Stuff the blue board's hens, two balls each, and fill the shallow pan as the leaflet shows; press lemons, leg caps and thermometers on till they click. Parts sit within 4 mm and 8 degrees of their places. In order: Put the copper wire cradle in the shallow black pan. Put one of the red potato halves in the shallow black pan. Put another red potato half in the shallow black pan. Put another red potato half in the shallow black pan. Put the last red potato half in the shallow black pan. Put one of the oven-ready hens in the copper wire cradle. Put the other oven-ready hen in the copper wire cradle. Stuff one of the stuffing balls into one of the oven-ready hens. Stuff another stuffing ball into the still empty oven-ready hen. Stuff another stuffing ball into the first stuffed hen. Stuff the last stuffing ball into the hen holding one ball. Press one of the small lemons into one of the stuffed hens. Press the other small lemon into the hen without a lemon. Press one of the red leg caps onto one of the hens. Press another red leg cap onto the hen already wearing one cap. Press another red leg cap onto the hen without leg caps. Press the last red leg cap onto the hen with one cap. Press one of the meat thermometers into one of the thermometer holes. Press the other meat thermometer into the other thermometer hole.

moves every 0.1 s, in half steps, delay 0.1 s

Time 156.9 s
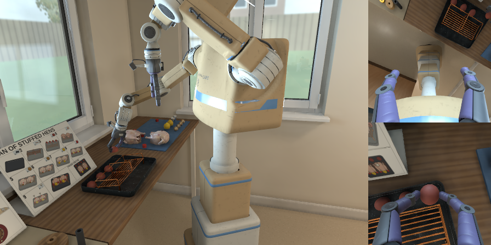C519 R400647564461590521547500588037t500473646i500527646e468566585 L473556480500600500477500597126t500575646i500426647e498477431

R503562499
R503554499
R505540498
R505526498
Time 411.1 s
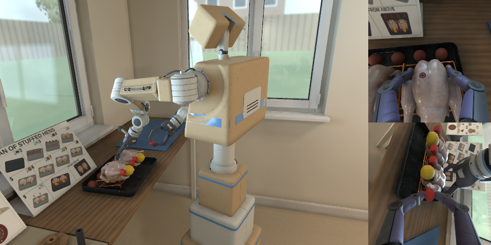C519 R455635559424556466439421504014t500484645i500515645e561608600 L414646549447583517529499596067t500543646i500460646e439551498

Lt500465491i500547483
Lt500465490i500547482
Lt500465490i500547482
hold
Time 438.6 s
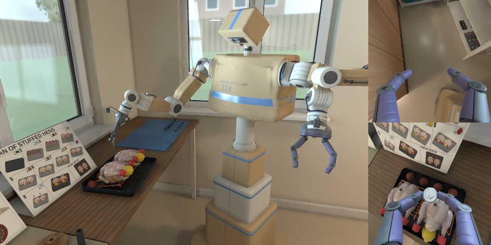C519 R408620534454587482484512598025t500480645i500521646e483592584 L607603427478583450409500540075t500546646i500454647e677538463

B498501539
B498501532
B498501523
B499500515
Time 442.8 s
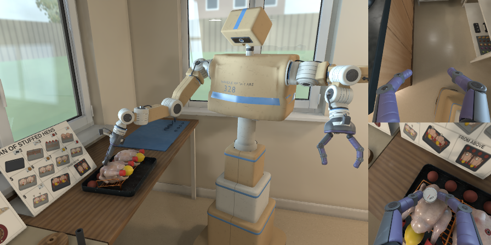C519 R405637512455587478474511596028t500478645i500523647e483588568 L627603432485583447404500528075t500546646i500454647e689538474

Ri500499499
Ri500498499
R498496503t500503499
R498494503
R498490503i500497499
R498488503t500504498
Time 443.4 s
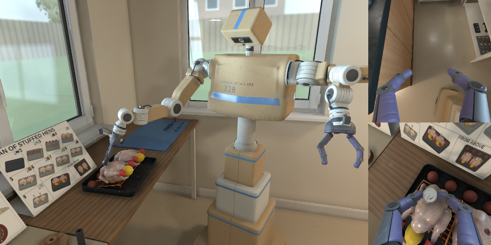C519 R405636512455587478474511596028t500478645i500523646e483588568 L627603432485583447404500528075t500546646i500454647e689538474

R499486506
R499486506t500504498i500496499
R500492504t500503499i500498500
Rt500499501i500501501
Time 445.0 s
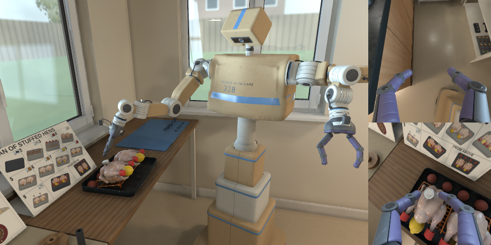C519 R408624516455586478474511596037t500473646i500527647e482591572 L627603432485584447404500528075t500546646i500454647e689538474

R525484599503510504500
R514500615503512502500
R505506618503512502500t500499500
R503506618503512502500
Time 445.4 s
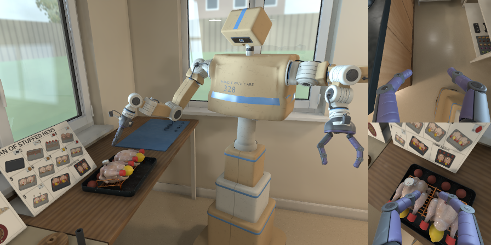C519 R411622539451585483481509598038t500473646i500527647e483600591 L627603432485583447404500528075t500546646i500454647e689538474

R504506619503512502500
R504506619503514502500e520524575
R503506621503514502500
R503506621503514502500
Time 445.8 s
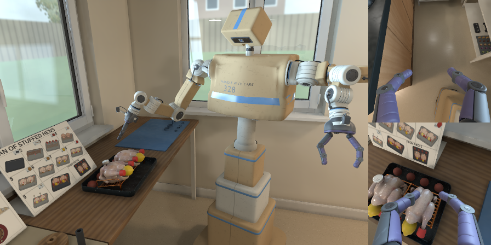C519 R412624565448584488490507599039t500472646i500527647e488606608 L627603432485583447404500528075t500546646i500454647e689538474

R504506617503512502500i500501500
R503506618503512502500
R504506619504514505500
R503506621504514505500
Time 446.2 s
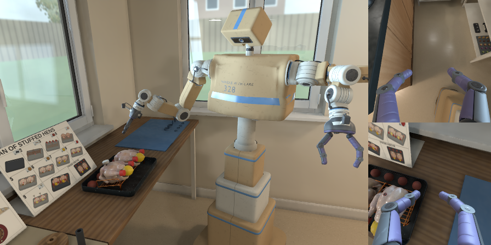C519 R413625590445583495499506600039t500472646i500528647e496610617 L627603432485583447404500528075t500546646i500454647e689538474

R504504617503514502500
R503504618505514503500
R503506618504514505500
R504506619503514504500
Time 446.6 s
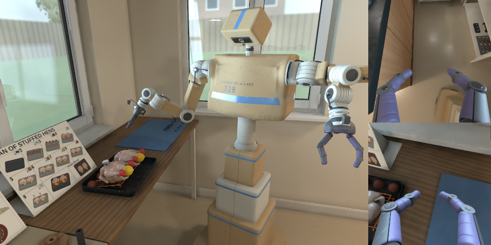C519 R414626615443582501508504600040t500472646i500528647e503612615 L627603432485583447404500528075t500546646i500454647e689538474

R503506621505514503500
R504508619505514503500
R504506619505514503500
R505506618505514503500
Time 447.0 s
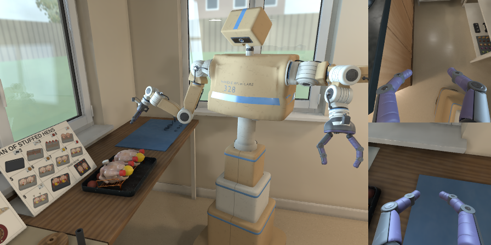C519 R415628641441580508517503599040t500472646i500528647e499612608 L627603432485583447404500528075t500546646i500454647e689538474

R504506619503514502500
R504506619503514502500
R504506619504514505500
R505506618504514505500
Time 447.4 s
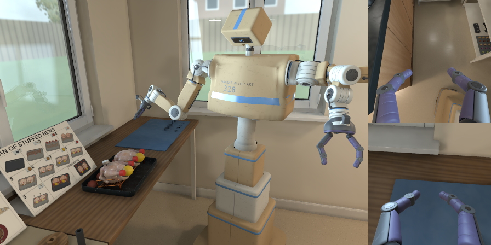C519 R416629667440578515526502597040t500472646i500528647e487606608 L627603432485583447404500528075t500546646i500454647e689538474

R505506615503514502500
R504506608503512502500
R506504600503510502500
R504502575503508502500
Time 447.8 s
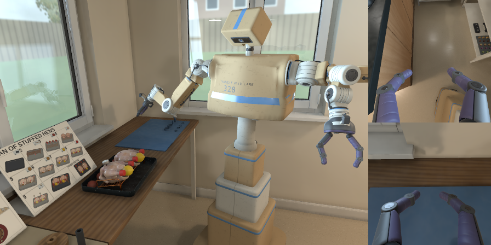C519 R417631690440577521534501594040t500472646i500528647e478598618 L627603432485583447404500528075t500546646i500454647e689538474

R503500552503508502500
R503498527
hold
hold
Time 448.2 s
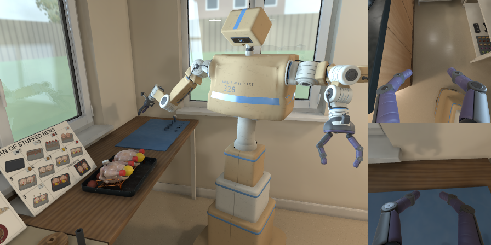C519 R417631697440576524537500593040t500472646i500528647e476596622 L627603432485583447404500528075t500546646i500454647e689538474

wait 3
R503498499
hold
R503498499
hold
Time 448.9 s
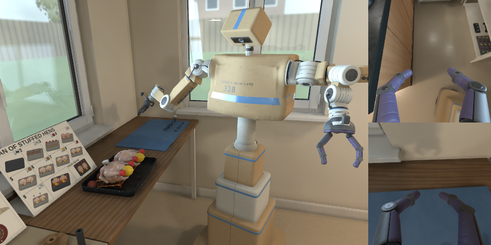C519 R417631696440576524537500593040t500472646i500528647e476596621 L627603432485583447404500528075t500546646i500454647e689538474

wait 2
B500501496
B501503484
B502505469
B503507454
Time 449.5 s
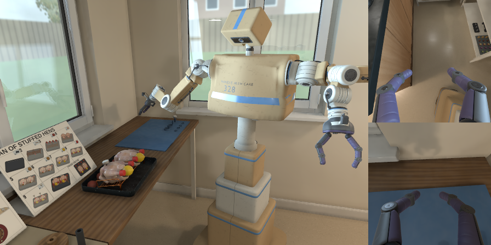C519 R422631701441576526540500592040t500472646i500528647e480596625 L623602430483583447405500531075t500546646i500454647e685538468

B504509442
B504510435
B504510434
B504510434
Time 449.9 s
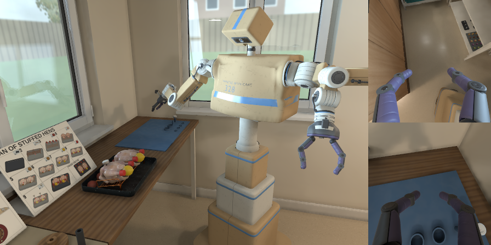C519 R450631725446576536556500583040t500472646i500528647e494596641 L599603422474584451412500548075t500546646i500454647e665538447

R502498501 B504508443
B503507455
B502505469
B501502486
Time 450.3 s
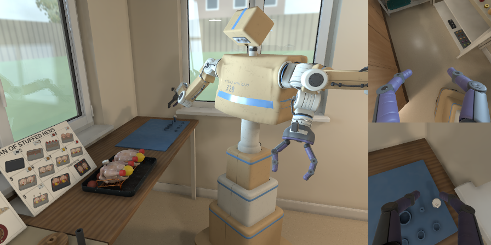C519 R477631741452576544568500573040t500472646i500528647e506596650 L577603418467584456421500561075t500546646i500454647e649537434

hold
hold
hold
hold
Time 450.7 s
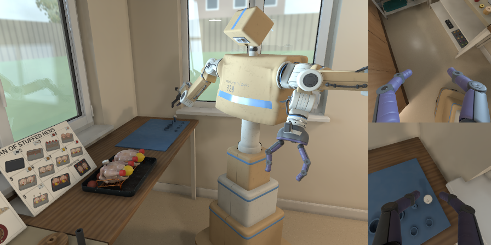C519 R480631742453576545569500572040t500472646i500528647e506596650 L575602418466583457422500562075t500546646i500454647e648538434

R501516498
R500538500
R498554499
R498564499
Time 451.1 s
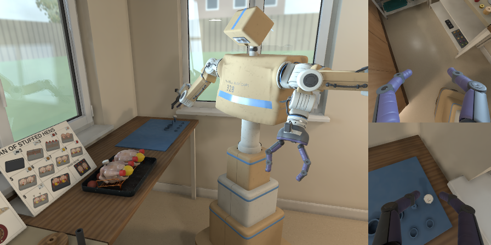C519 R479637742453576545569500572040t500472646i500528647e505596649 L575603418466583457422500562075t500546646i500454647e648538434

R500564500
R500554500498500499500
R501540498
R503528499
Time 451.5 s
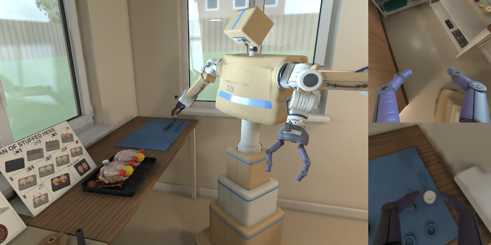C519 R478650742453577544569501573040t500472646i500528647e505595650 L575603418466583457421500562075t500546646i500454647e648538434

R503514499
hold
hold
Rt500505500i500495500
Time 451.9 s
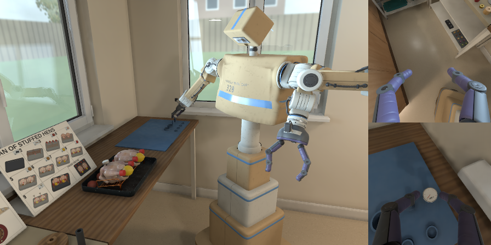C519 R479653742453577544569500572040t500472646i500528647e505595650 L575603418466583457421500562075t500546646i500454647e648538434

hold
Rt500505500i500495500
Rt500505500i500495500
Rt500505500i500495500
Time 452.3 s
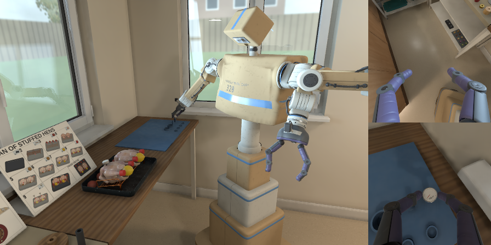C519 R479653742453577544569500572029t500478646i500523647e505595650 L575603418466583457421500562075t500546646i500454647e648538434

Rt500504499i500494498
Rt500512495i500481492
Rt500520491i500469486
Rt500521490i500469485
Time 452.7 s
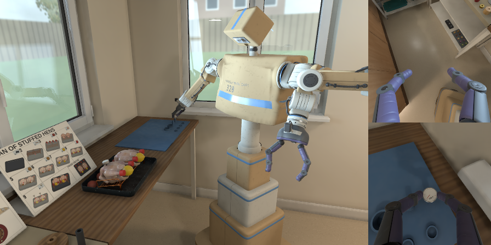C519 R479653742453577544569500572025t500479646i500521646e505596650 L575603418466583457421500562075t500546646i500454647e648538434

Rt500523490i500467484
hold
Ri500466484
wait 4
R503496502
hold
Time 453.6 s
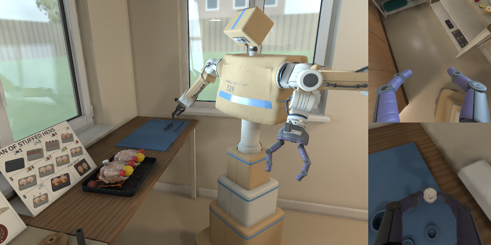C519 R479653742453577544569500572025t500480645i500521646e505595650 L575603418466583457421500562075t500546646i500454647e648538434

hold
hold
R503480499
R503462499
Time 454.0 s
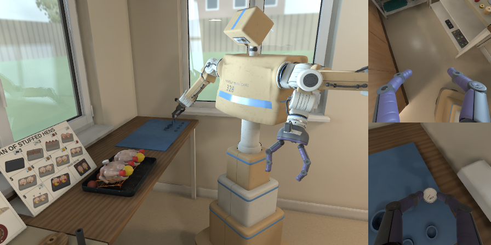C519 R479652742453577544569500572024t500480645i500521646e505595650 L575603418466583457421500562075t500546646i500454647e648538434

R503454499
R501450498
R497440485500498500500
R493434464500494500500
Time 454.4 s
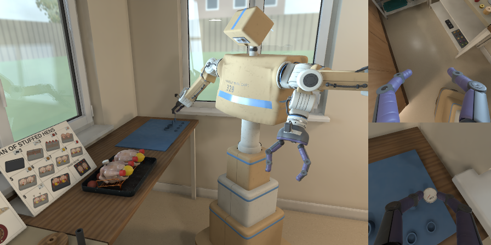C519 R479641740453577544569500573024t500480645i500521646e505596648 L575602418466583456421500562075t500546646i500454647e648538434

R482452430498490499500
R472474402497488498500
R469486387497486498500
R471490388499486497500
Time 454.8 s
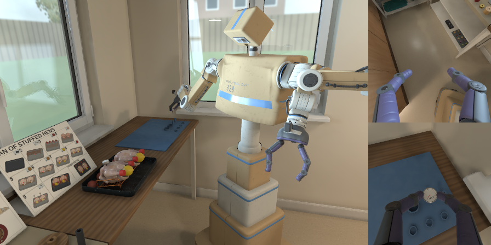C519 R473634721451578539563500578024t500480645i500521646e508604634 L575603418466583456421500562075t500546646i500454647e648538434

R468490388497486498500
R468490388497484498500
R470488389497484498500
R469488387497486498500
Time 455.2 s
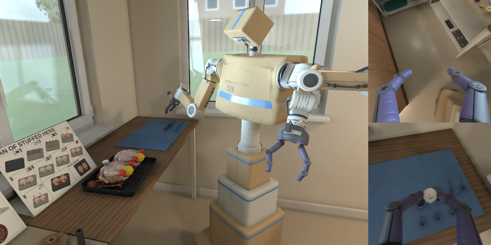C519 R466631696449579534554499584024t500480645i500521646e523612624 L575603418466583457421500562075t500546646i500454647e648538434

R468490388497486498500
R467488387496484500500
R468488388496484500500
R468488386497484498500e539496554
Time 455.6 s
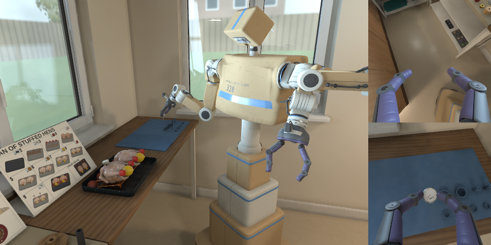C519 R458629671448581527545499589024t500480645i500521646e540615631 L576603418466583457421500562075t500546646i500454647e648538434

R468488386495484497500
R468488386495484497500
R468488386495484497500
R468488386495484497500
